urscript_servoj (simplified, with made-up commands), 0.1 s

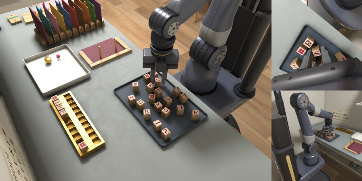R joints -2 -3 114 0 69 129, 315 7 830, 1 0 -100, -80 61 0, 26. Torso joints 284. Base. Camera 706 423 1390, -39 -55 -74, -82 58 0
servoj([-0.0266, -0.0547, 1.9886, 0.0007, 1.2018, 2.2478])
rq_move(195)
set_torso([0.284])
set_base([0.000, 0.000, 0.0000])

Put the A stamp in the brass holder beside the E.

servoj([-0.0245, -0.0539, 1.9931, 0.0009, 1.1955, 2.2456])
